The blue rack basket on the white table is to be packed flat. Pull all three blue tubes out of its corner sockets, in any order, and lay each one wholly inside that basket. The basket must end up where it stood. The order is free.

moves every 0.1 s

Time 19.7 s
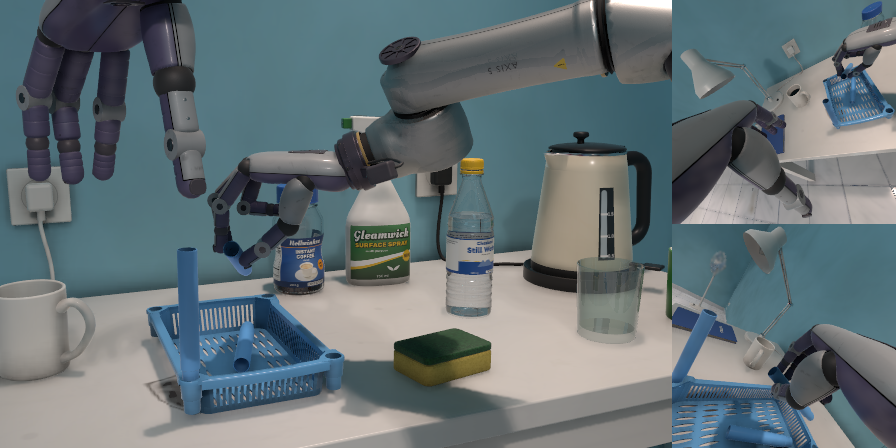C510 R470543441451587502414451511014t517537637i524567637m506566637r489528572 L467509365499600500573501432106t517512636i528385637m505384638r482384634

R496520481515490494500
R496521481515490493500
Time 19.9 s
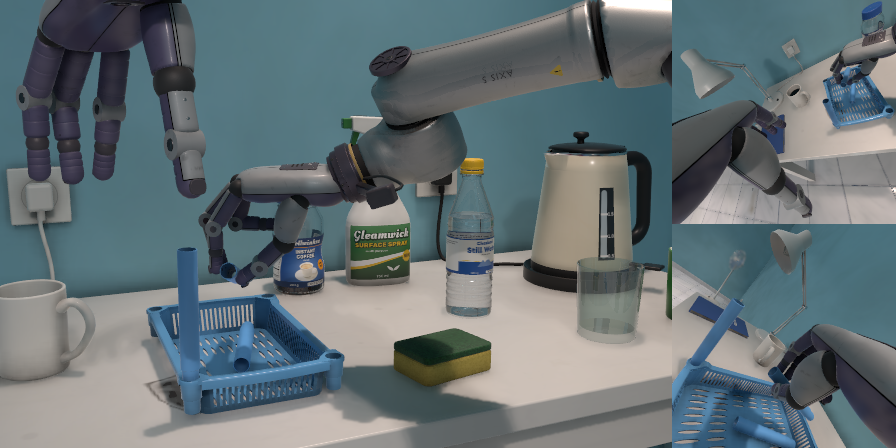C510 R470548437455589508411454499014t517537637i524567637m506566637r489528572 L467509365499600500573500432106t517512636i528385637m506384638r482384634

R497520482515490493500
R496520482514490493500
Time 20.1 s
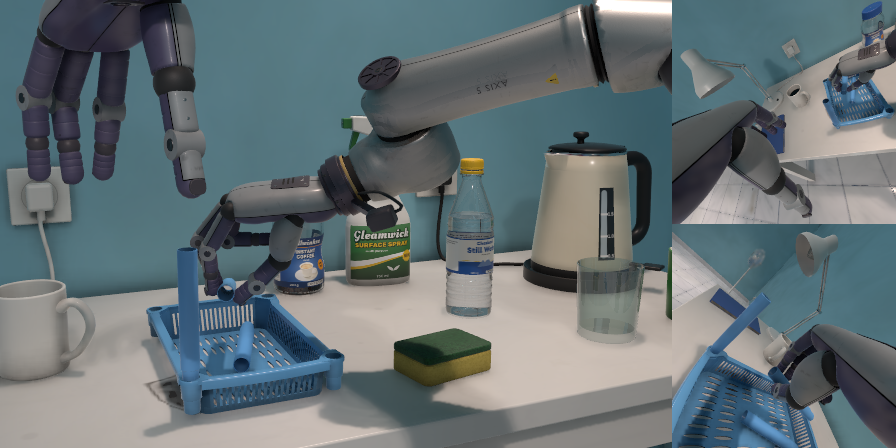C510 R469551434457589513410458490014t517537637i524567637m505566637r489528572 L467509365499600500573500432106t517512636i528385637m506384638r482384634

R497525485513491494500
R497529487511493495500
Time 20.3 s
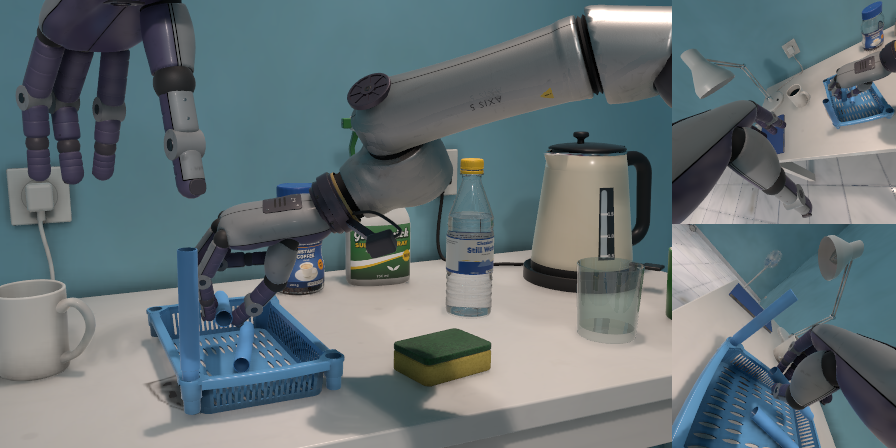C510 R469558430461590521409465477014t517537637i524567637m505566637r489528572 L467509365499600500573501432106t517512636i528385637m506384638r482384634

R499529493506496497500
R500527497
